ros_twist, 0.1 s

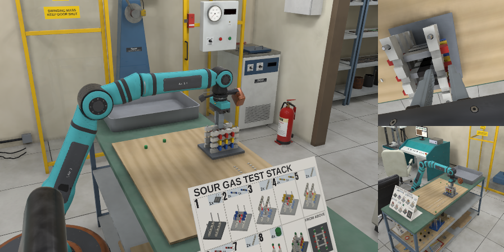R 596 598 132, 0 0 -100, -75 67 0, 24. Base. Camera 1065 -829 758, -37 84 -39, 92 40 1

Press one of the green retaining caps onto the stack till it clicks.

twist: {linear: {x: -0.010, y: 0.001, z: 0.094}, angular: {x: 0.00, y: 0.00, z: 0.00}}
gripper: {position: 0.024}
cmd_vel: {linear: {x: 0.000, y: 0.000}, angular: {z: 0.00}}
